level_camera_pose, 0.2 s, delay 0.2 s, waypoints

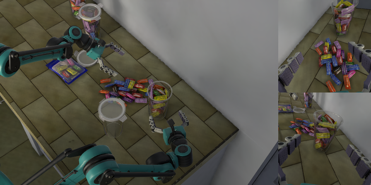R 136 1385 841, -20 36 91, 98 0 22, 116. L -64 1370 1104, 80 57 -19, -22 0 -98, 116. Camera 1549, 1 82 57, 100 -2 0
R534846460480536591598500522116 L484842526580557481478500402116

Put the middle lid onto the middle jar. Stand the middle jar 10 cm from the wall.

L471846536581558495494500400116
